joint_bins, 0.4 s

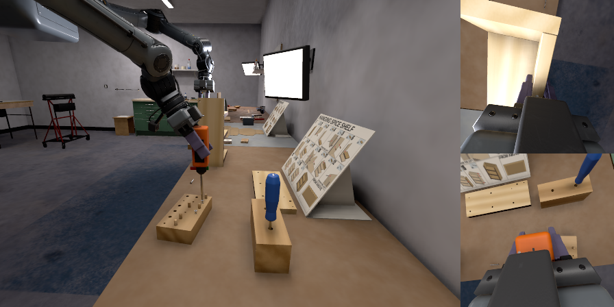R joints 55 54 -88 105 -39 -52 128, 521 -277 1062, 56 -12 -82, -21 -98 0, 46. L joints 95 40 -122 78 -55 24 29, 546 268 1138, -7 -29 -96, -97 23 0, 22. Torso joints 685. Base. Camera 487 -873 1227, 16 95 -28, 99 -17 2

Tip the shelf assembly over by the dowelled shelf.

134 131 139 139 98 128 147 98 128 128 128 128 128 128 128 1 128 128 128 128
